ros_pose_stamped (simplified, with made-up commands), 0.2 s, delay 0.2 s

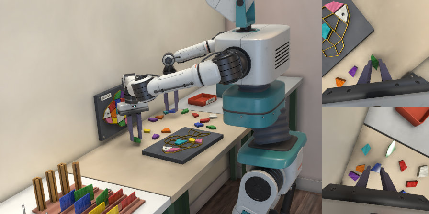R 585 -294 48, 1 0 -100, -96 -27 -1, 37. L 558 82 36, 0 0 -100, 63 78 0, 26. Base. Camera -524 1591 751, 50 -81 -30, -86 -51 -8
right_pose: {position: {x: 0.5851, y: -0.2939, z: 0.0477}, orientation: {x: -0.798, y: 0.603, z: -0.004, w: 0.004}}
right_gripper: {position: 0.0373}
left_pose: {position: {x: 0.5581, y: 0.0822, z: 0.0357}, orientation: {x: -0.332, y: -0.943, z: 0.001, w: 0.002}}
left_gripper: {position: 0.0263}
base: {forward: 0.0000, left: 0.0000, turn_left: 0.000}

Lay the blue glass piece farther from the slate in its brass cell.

right_pose: {position: {x: 0.5262, y: -0.2233, z: 0.0643}, orientation: {x: -0.775, y: 0.632, z: 0.002, w: 0.002}}
right_gripper: {position: 0.0314}
left_pose: {position: {x: 0.5579, y: 0.0829, z: 0.0489}, orientation: {x: -0.332, y: -0.943, z: 0.001, w: 0.002}}
left_gripper: {position: 0.0204}
